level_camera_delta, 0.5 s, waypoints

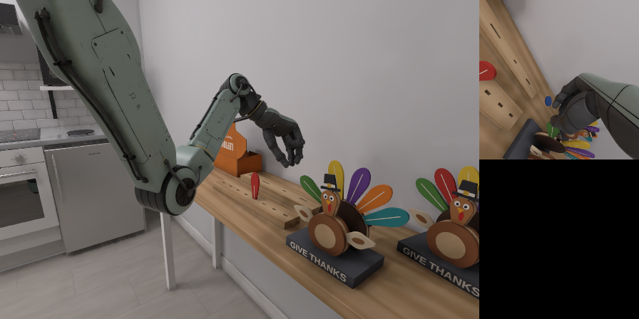R 149 224 749, 33 86 -40, 78 -1 62, 15, tips 20 39 148, 31 73 150, 9 74 150, -13 48 80. Base. Camera 429, 0 28 96, 100 0 0

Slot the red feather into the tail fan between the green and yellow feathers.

R408533614501502502499t500500500i500500500m500501499r500500500 B500500500
